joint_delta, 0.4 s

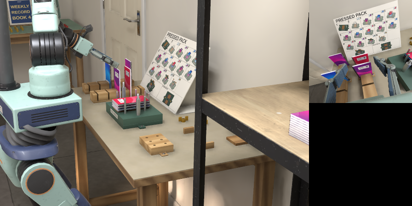R joints -74 35 -6 115 -81 52 143, 423 377 169, 83 -11 -55, -13 -99 0, 95. Torso joints 361. Camera -421 -1491 662, 47 82 -32, 87 -49 0

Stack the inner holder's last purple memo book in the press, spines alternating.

R499503499501494498508500
